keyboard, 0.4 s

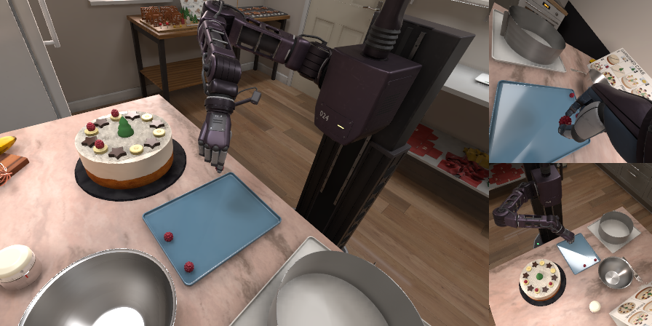R -13 397 440, 0 100 -4, -5 -4 -100, 8, tips 12 24 105, 13 52 106, 6 37 61, -8 34 54, -17 33 49. Base. Camera 527, 7 66 75, 99 -11 0

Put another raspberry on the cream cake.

> a89 r37 w25 e15 x3
